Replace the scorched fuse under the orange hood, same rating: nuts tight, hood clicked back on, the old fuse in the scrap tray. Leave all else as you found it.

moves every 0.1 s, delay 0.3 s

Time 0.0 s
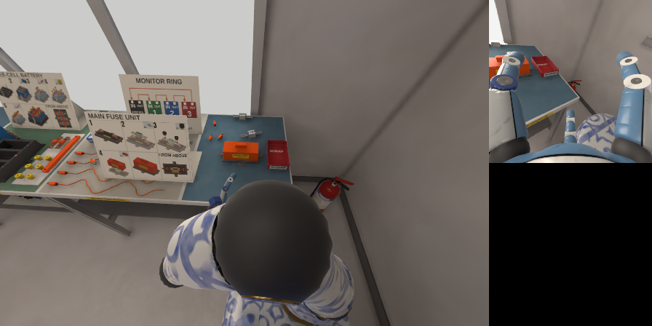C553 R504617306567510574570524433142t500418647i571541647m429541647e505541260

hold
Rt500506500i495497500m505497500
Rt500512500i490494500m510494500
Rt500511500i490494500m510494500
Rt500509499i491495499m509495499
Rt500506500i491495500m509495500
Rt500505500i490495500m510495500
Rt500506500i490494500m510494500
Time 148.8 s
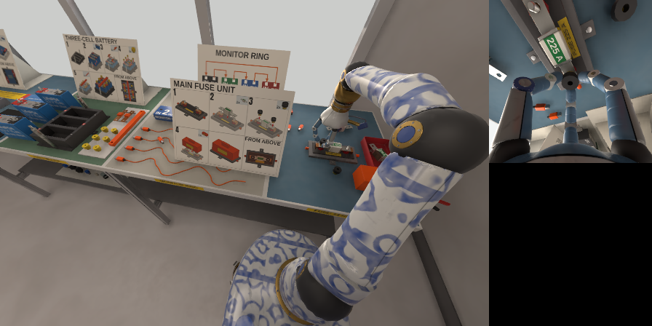C553 R577621372500600500409500458027t500477647i519511647m484510647e567546292

Rt500514494i484490490m516491490
Rt500520491i475486484m524486483
R500500500500504500500t500516492i478487486m522487485
R500499500500525500500t500512495i482490490m517490490
R501499499500547499500m517491490
R501499499500557499500t500513494i481489489m518490489
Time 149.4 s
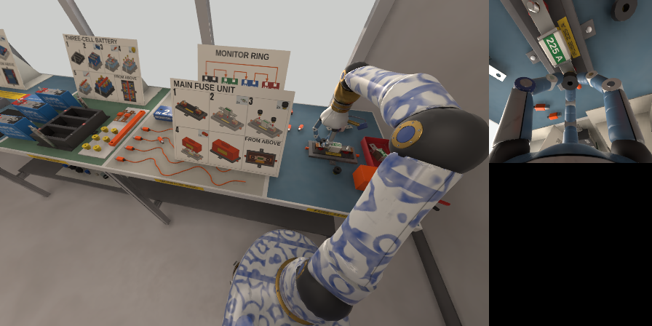C553 R577621371500600500409500459020t500480646i517510646m487508646e567546292

R500499499500559500500t500515493i479488487m521489487
R500499498500559500500t500518491i477487485m523488484
R500499498500560499500i476486485m525487484
R499499498500560499500t500518491m525487483
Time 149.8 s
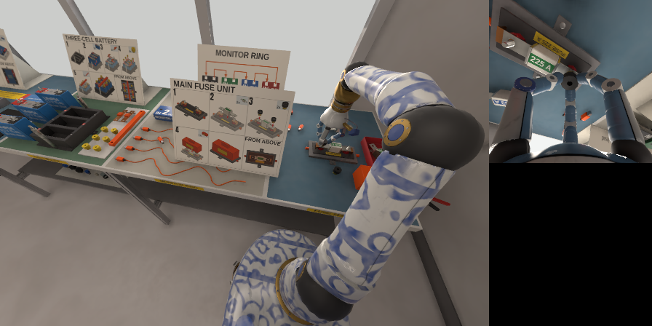C553 R577621372500600500403500526021t500479646i516510646m486507646e564545292

R498499498500559500500
R498499498500558500500
R497499498500559500500
R497499498500556500500i478485485m526488483e495499499
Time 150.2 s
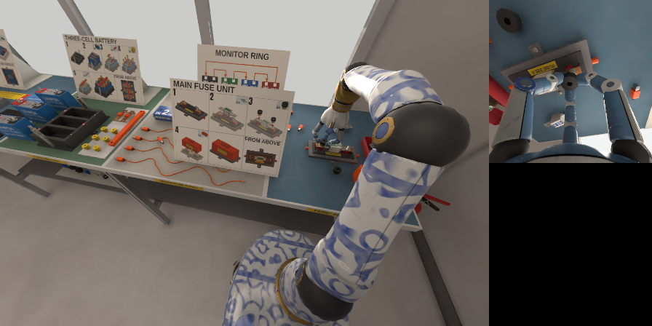C553 R578621372500600500460500592020t500480646i515510646m486507646e560545293

R496498499500551500500
R496498499500546500500
R496498500501541500500
R496498500501537500500
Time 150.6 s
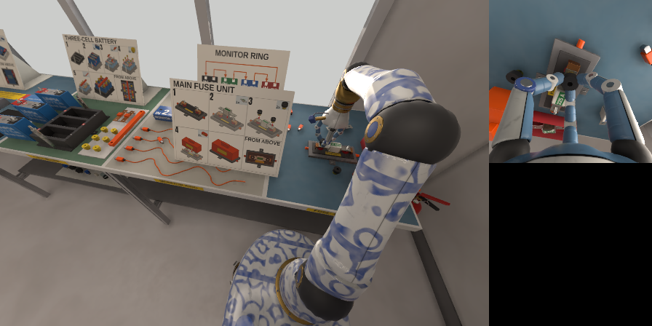C553 R578621371500600500544500590020t500480645i515511646m486508646e557544294

R496498500500533500500
R496498501500532500500
R496498501501532500500
R496498501501532500500
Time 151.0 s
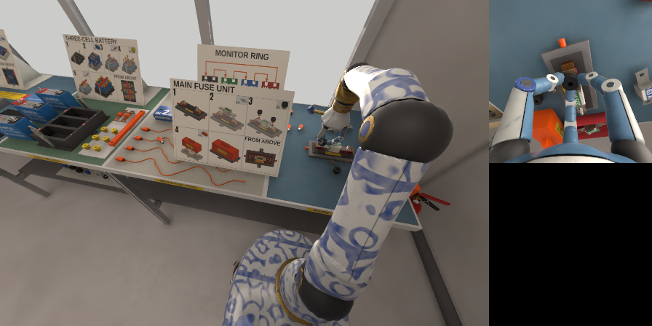C553 R578621371500600500587500549020t500481645i515511646m486508646e555544295

R496498502500532500500i478484485m526488483
R497498502500532500500
R497498502501532500500
R497498502501532500500
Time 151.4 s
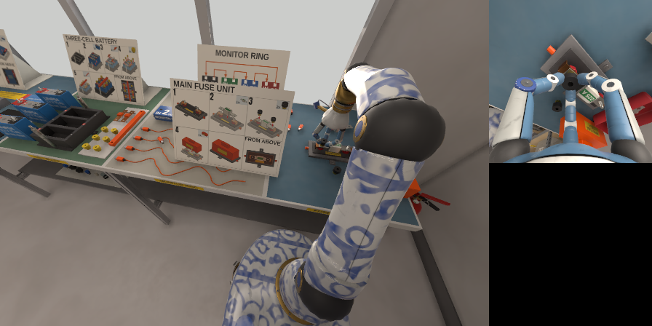C553 R578621371500600500600500502020t500481645i515511646m486508646e553544295

R498498502501532500500
R498498502501531499500
R498498503500531499500
R499498503500532500500i477483484m527487482
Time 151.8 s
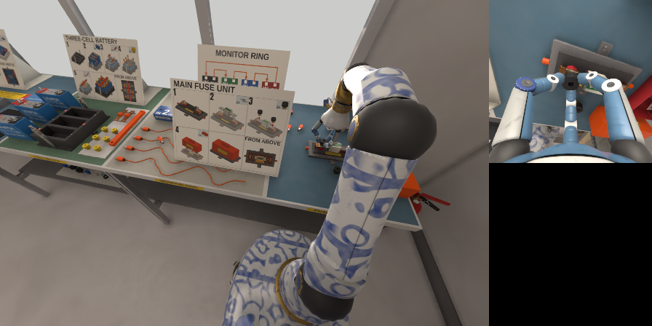C553 R578621371500600500589500455020t500481645i516511646m486509646e551544296

R499498502501533500500
R499498502501532500500
R500498502501532500500
R500498502501532499500
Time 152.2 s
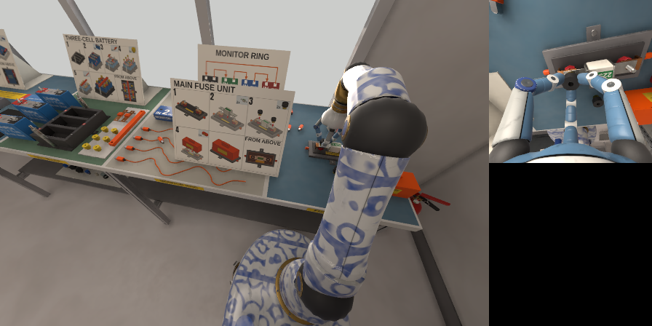C553 R577622371500600499558499419020t500481645i516511646m487509646e549545297

R500498502501532499500
R501498502500532500500i475485484m525486482
R501498501500531500500
R502498501500528499500i473487484m523485483
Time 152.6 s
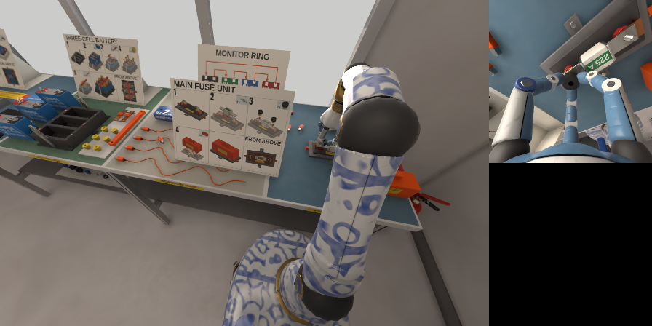C553 R577622371500600500513500401020t500481645i518510647m488510646e547545297

R502499500500525499500e479507510
R502498500501521500500e466512516
R502497500501512499500t500516492i472489484
Ri470490483m520484484
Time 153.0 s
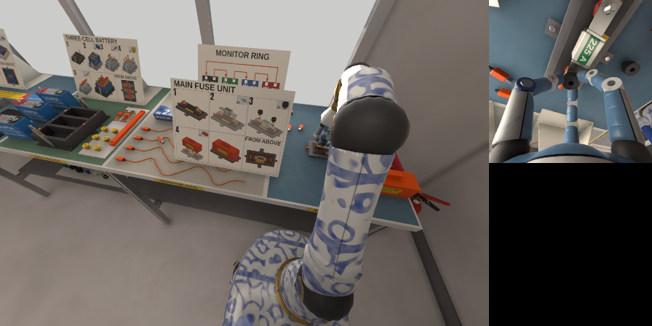C553 R577622371500600499469499405020t500481645i519509647m489511646e545545298

R503497499
hold
R500500500500500500500i470491483m520483484
hold
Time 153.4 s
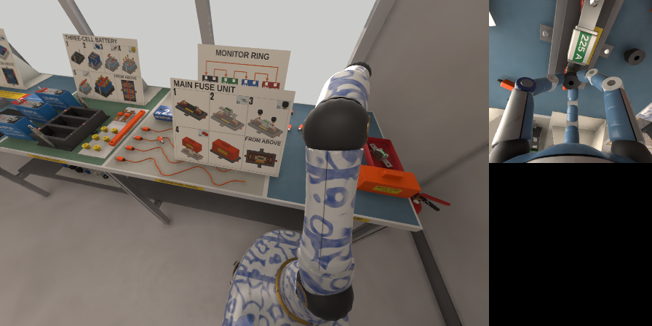C553 R577622371500600500456500410021t500481645i520508647m490511646e536548302

Ri469492483m519483485
hold
R501499499t500512494i477491488m515487489
R502498499t500504498i491498497m505495497
R503497499500499500500t500499500i501500500m500501500
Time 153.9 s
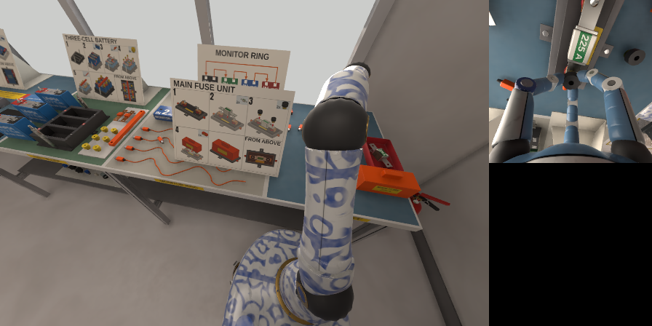C553 R576622372500600500456500410020t500481645i520509647m490511646e536548302

R503497499500494500500t500499500i501501500m499501500
R502498499500486501500t500499500i502501500m499501499
R501499499500472501500t500498500i502501500m500500499
R501499500500459500500i503501500m500500499
R501499500500452500500i502501500m501500499
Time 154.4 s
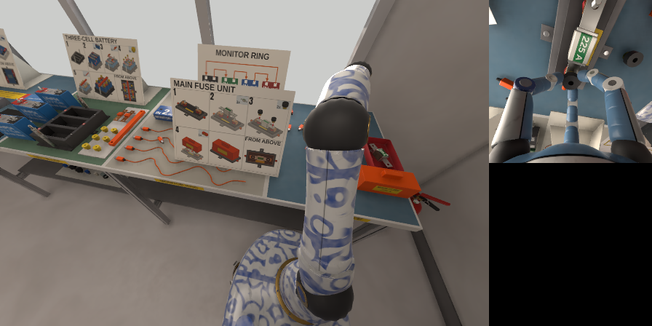C553 R577621371500600500460500408025t500479646i521509647m487512647e536548302

R500500500500451500500t500501500
R500500500500452501500
R500500500499455501500m502500499
R501500500500473500500
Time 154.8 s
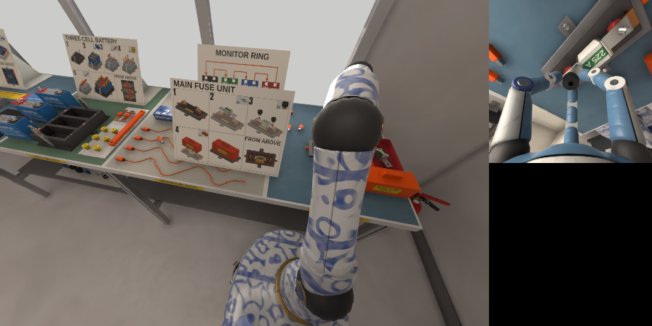C553 R577621371500600500515500401029t500477646i523510647m485513646e539547300

R500500500500491500500
Rm503499499
hold
hold
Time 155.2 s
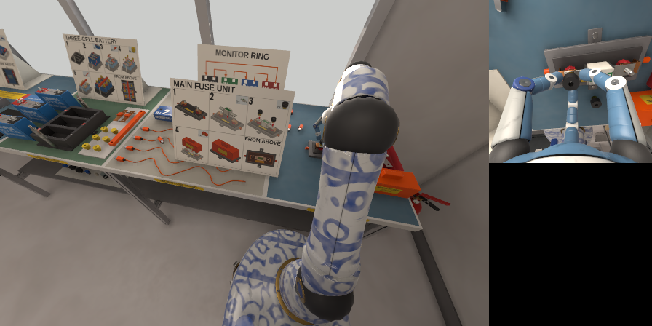C553 R577621371500600500568500427029t500478646i523511647m485514646e542546299

Rm502498499
hold
R500500501
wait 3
Rt500503501i493499499m497496500
Rm496496501
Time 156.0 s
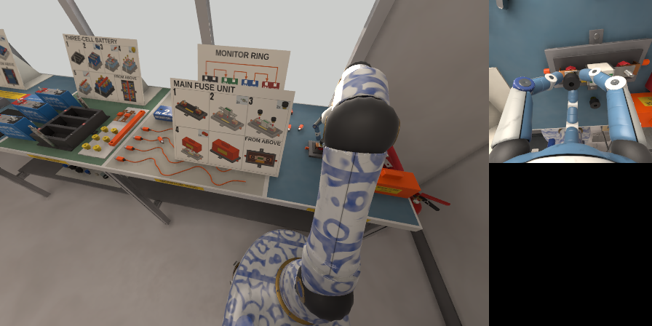C553 R577621371500600500569500427029t500478646i523511647m486514646e543546299

Rt500503501m497497501
Rt500505500i499500500m498498500
Rt500505500
Rt500504498i494497497m506495497
Rt500510494i483491491m516490492
Rt500517490i475485485m525486486
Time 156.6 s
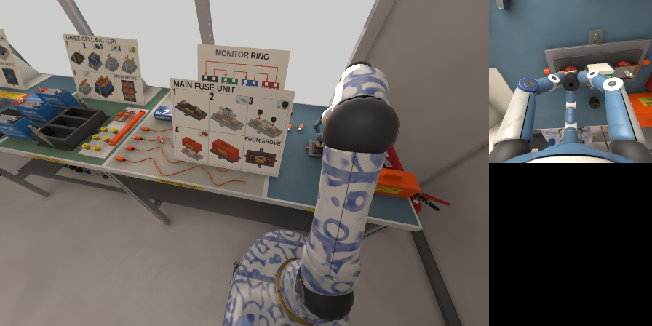C553 R577621372500600500569500427025t500483647i519511647m481511647e543546299

R500500500500511500500i477486486m523488487
R500499500501532500500t500513493i482489490m518491490
R500499500501543499500t500513494m517491491
R501499500500543499500t500514493i478492489m516489490
R502499500500539500500t500516492i472494487m515485490
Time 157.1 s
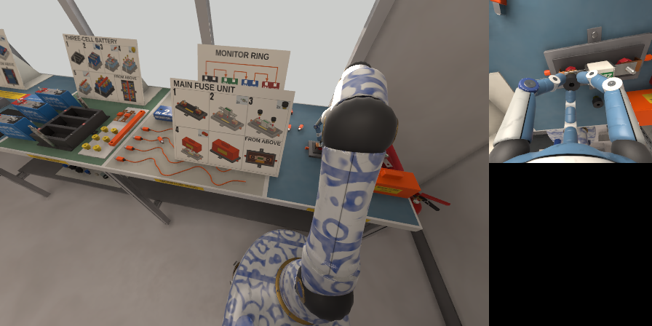C553 R577621372500600500559500419021t500484646i518509646m485510646e542546300

R502499500500536500500t500518491i468495484m514483489
R501499499500528500500t500519490i468497484m515480487
R500499499500519499500i470501485m516478486
R500499498500513499500i469503485m514475486
